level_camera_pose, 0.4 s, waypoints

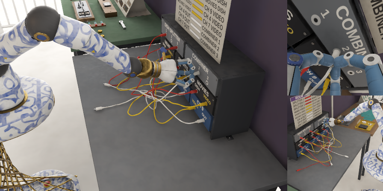R 185 589 911, 92 28 27, 38 -48 -79, 3, tips 0 -11 132, 5 3 130, -10 6 132. Base. Camera 1628, 0 60 80, 100 1 0
R546647478592528527538452421003t500500500i500500500m500500500 B500500500

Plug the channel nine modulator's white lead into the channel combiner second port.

R547647478592528526537452421013t500493501i510506501m495503500
